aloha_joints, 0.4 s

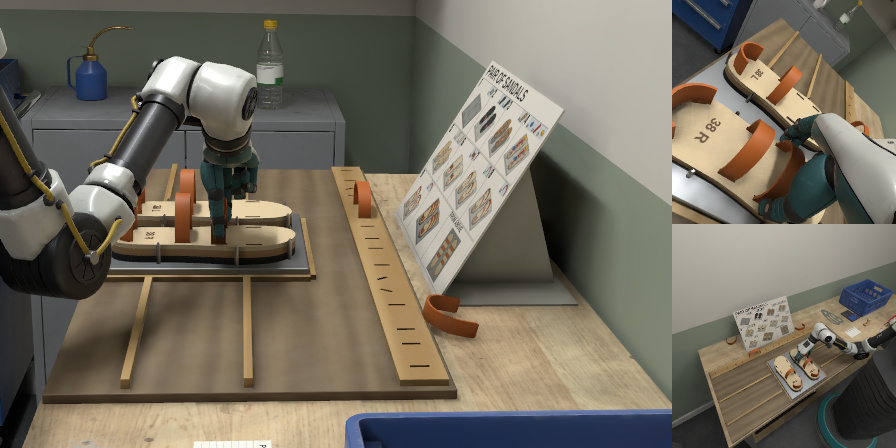R joints 18 6 108 22 -91 -24, 503 -208 76, 2 -2 -100, 86 50 0, 72, tips 16 4 125, 23 91 126, 6 91 125, -10 43 56, -22 42 51. Torso joints 444. Base. Camera -787 -993 525, 87 41 -29, 43 -90 3
[0.318, 0.098, 1.879, 0.380, -1.595, -0.413, 0.75, 0.016, 0.004, 0.125, 0.023, 0.091, 0.126, 0.006, 0.091, 0.125, -0.010, 0.043, 0.056, -0.022, 0.042, 0.051, 0.444, 0.000, 0.000, 0.000]

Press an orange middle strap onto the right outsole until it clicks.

[0.309, 0.100, 1.864, 0.381, -1.573, -0.420, 0.59, 0.017, 0.044, 0.118, 0.023, 0.073, 0.126, 0.006, 0.069, 0.122, -0.010, 0.043, 0.056, -0.022, 0.042, 0.051, 0.444, 0.000, 0.000, 0.000]
